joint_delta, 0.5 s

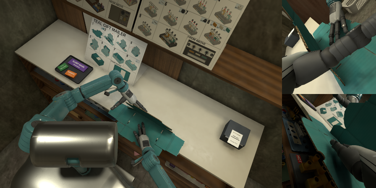R joints 24 32 -65 109 -3 -40 43, 396 -23 760, 20 21 -96, 76 58 29, 30, tips 56 104 75, 27 143 97, 4 154 100. L joints 53 27 -46 78 72 -77 -61, 528 149 847, 10 10 -99, -1 99 10, 96, tips 122 0 32, 25 -145 95, 4 -154 102. Torso joints 312. Base. Camera 17 -193 1945, 47 25 -85, 53 -84 5

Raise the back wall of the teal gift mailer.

R525488483478545463487485t500500500i497492509m501482518 L486511453577432504488500t501498497i505504505m500500500 T499 B500500500
